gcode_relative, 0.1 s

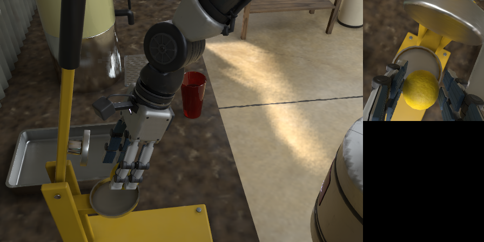R 465 344 271, 22 36 -91, 85 -53 0, 53. Camera 114 618 787, 45 -58 -68, -79 -61 0

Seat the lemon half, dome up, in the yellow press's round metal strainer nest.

G91 G1 X1.0 Y7.3 Z-5.5 A0.0 B0.0 C0.0 S47.4
